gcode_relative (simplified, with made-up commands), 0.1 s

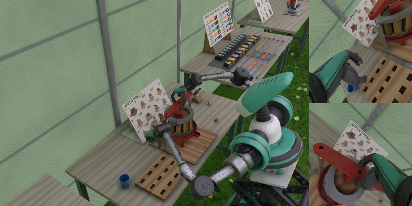R 615 5 282, 0 0 -100, 100 0 0, 46, tips 16 17 124, 24 78 125, 7 78 125, -10 42 56, -22 41 51. L 560 334 217, 0 0 -100, -91 42 0, 42, tips 15 -18 124, 24 -75 125, 6 -75 125, -10 -40 66, -21 -39 60. Base. Camera -153 1270 1309, 50 -65 -57, -81 -58 -4

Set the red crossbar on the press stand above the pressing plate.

T1 G91 G1 X-0.3 Y-0.2 Z-1.5 A0.0 B0.0 C0.0 S31.6
T2 G91 G1 X0.0 Y0.0 Z0.0 A0.0 B0.0 C0.0 S41.4
